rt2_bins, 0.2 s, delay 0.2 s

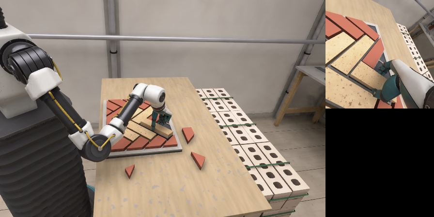R 433 -360 946, -21 -3 -98, 97 14 -21, 43, tips 16 18 124, 24 76 125, 6 76 125, -10 43 56, -22 42 51. Base. Camera -198 -885 1616, 65 51 -57, 66 -75 8

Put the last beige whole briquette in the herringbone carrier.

0 128 128 127 128 128 127 179 128 121 131 128 131 129 128 131 129 128 128 128 128 128 128 128 128 128
